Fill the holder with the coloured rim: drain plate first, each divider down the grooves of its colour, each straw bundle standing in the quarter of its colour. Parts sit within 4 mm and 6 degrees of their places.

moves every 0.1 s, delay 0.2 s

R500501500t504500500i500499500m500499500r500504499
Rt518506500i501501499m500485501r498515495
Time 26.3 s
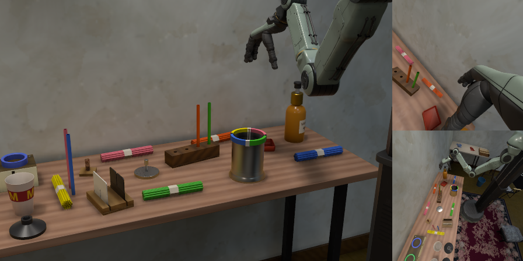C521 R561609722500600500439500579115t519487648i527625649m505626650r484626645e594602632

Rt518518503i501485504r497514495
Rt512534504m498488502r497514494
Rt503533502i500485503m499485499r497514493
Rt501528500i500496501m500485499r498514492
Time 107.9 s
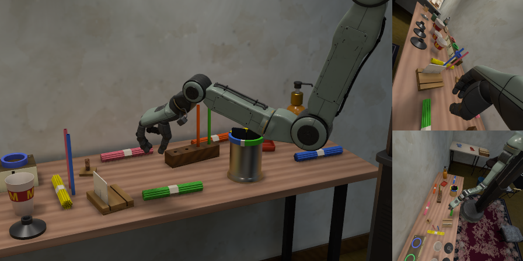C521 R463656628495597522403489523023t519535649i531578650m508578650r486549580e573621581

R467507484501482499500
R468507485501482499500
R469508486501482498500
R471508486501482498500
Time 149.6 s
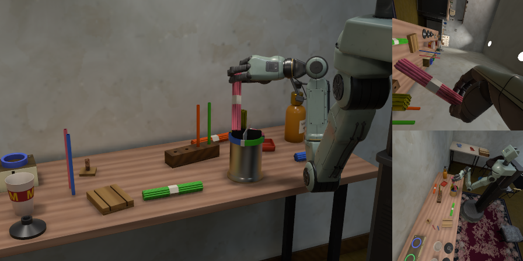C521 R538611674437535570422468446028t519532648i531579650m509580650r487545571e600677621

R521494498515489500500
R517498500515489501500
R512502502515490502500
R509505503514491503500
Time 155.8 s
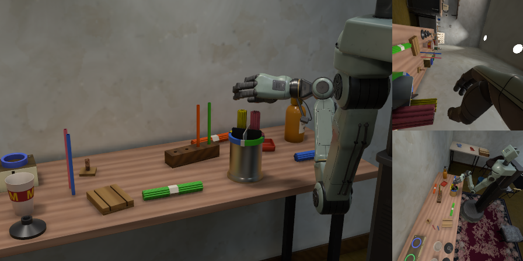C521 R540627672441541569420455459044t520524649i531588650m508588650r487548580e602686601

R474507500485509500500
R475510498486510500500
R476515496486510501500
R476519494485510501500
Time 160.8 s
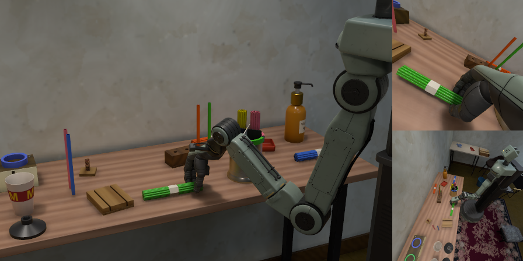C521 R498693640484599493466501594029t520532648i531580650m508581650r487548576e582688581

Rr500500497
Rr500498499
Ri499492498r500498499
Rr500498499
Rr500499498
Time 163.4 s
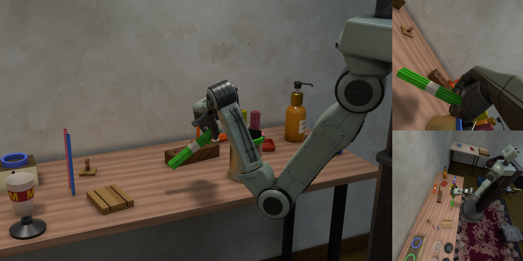C521 R514645652527586543451474583029t519531648i530580650m508580649r487546571e556677588

R520460507509499485500
R521463507509499485500
R521467506508499484500
R521471505506499483500
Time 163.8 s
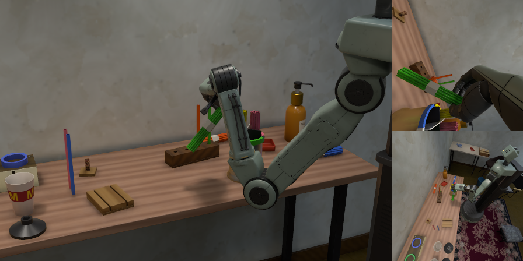C521 R523628655542574553444474579029t519531648i530580650m508580649r487546571e548673590

R521474505506499483500
R521477505506500483500
R521481504506500483500
R520484504506500483500
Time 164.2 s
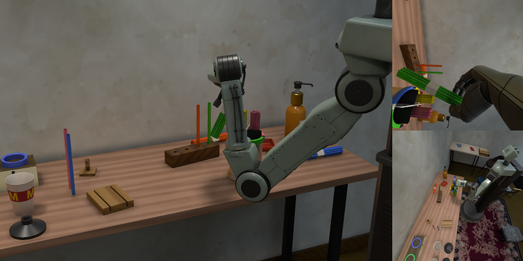C521 R534613658559553561437484576029t519531648i530580650m508580649r487546571e542667593

R518488504505500483500
R515494503504499484500
R512500502504499485500
R507505501504500488500
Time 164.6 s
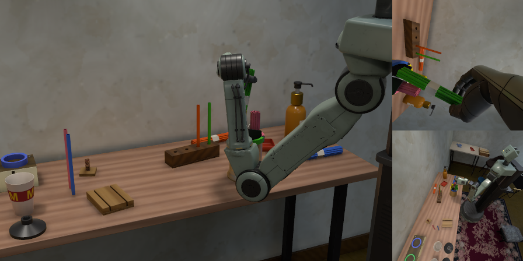C521 R543606659569532565433495574029t519531648i530580650m508580649r487546571e544669593

R503507500502500493500
R501505500501500496500
hold
hold
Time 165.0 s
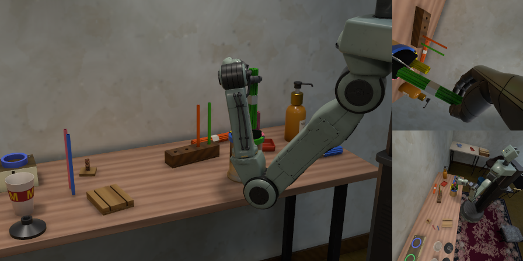C521 R545607660572521566432501574029t519531648i530580650m508580649r487546571e548672590

hold
hold
R501508501501500501500
R502516501502501502500
R502526501
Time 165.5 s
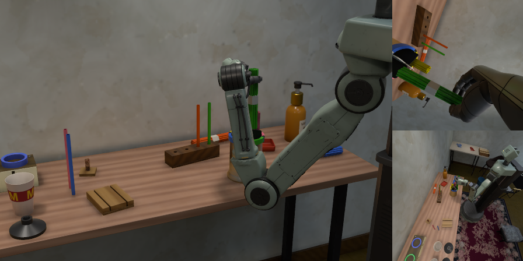C521 R545607660572520566432501574029t519531648i530580650m508580649r487546571e549673590

R501534501500500501500
R500538500
R500539500
R500540500
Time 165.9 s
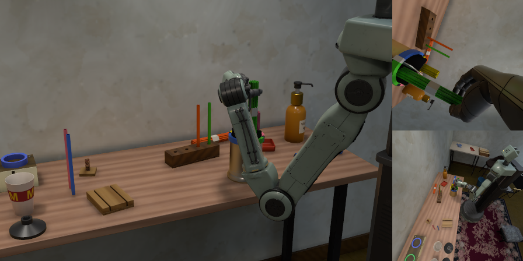C521 R546619660573520566433498574029t519531648i530580650m508580649r487546571e560680586

R500540500
R500536500
R500532500
R500524500
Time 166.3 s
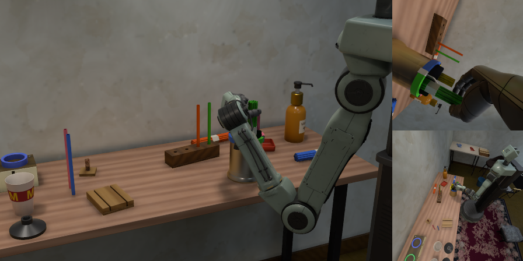C521 R546637660573520566433499574029t519531648i530580650m508580649r487546571e575687580

R500518500
R500513500
R500510500
R500506500
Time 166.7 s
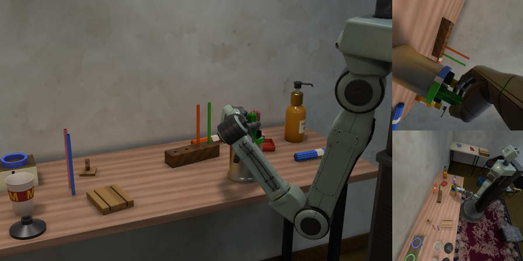C521 R546647660573520566433499574029t519531648i530580650m508580649r487546571e584689576

hold
hold
hold
Rt498491500i500503500m500503500
hold
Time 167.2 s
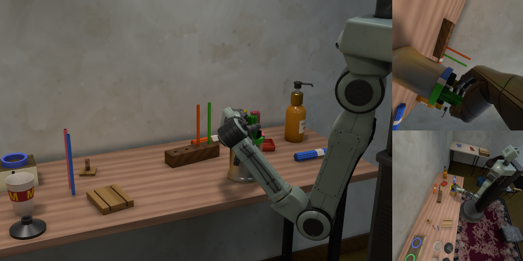C521 R546648660572520566433498574029t518531648i530580650m508580649r487546571e585690576

Rt499490500m501503499
R500501500t500495500i500504500m500504500
Rt500501500i498503500m498504500
Rt500504500i498502500m498503501
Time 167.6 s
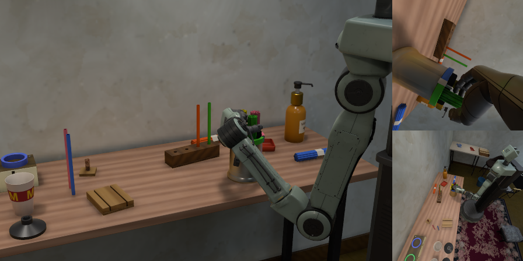C521 R546648660572520566433499574041t517522648i530583650m509583649r487546571e585690576

Ri498500500m498502501
Ri499500500
Rm499500500
hold
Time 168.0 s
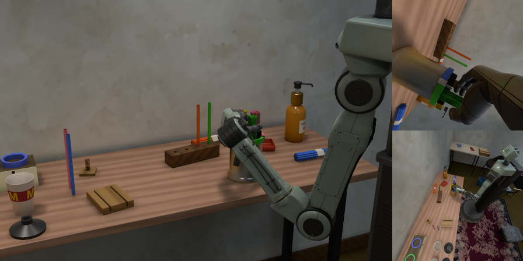C521 R546648660572520566433499574041t517525648i528585650m506587650r487546571e585690576

hold
R496495497t502499500i503503500m503501500r500503509
R492487493
R490482490500500501500m502501500
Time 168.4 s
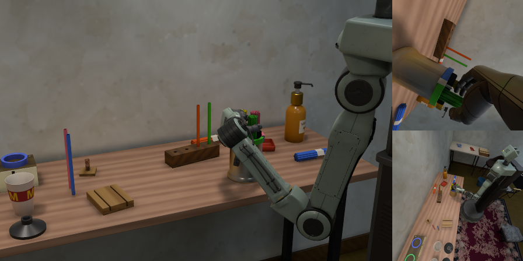C521 R546648660573520566433499574041t517525648i528585650m506587650r487546571e585690576

R491480491499501503500i501500500
R495478498497502507500
R500477506494504511500
R508478514492505514500
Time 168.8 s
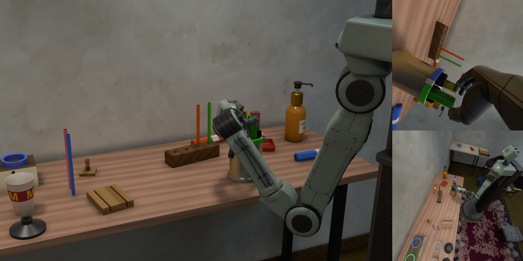C521 R541638657572526565434496575044t519525648i531588650m508588650r487549580e573686579

R515481520492505515500
R524489526492505515500
R531497530492504515500
R535505530493504513500
